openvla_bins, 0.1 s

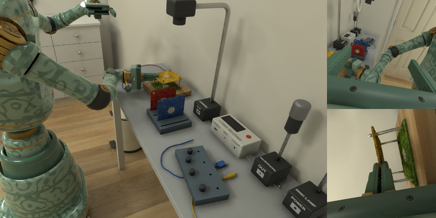R -34 -154 1091, 100 -2 9, -3 83 55, 3. L -292 -451 1074, 44 57 -70, -89 16 -43, 110. Base. Camera 558, 4 -83 -55

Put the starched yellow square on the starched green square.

128 130 129 127 127 130 0 128 128 128 128 128 128 255 128 128 128
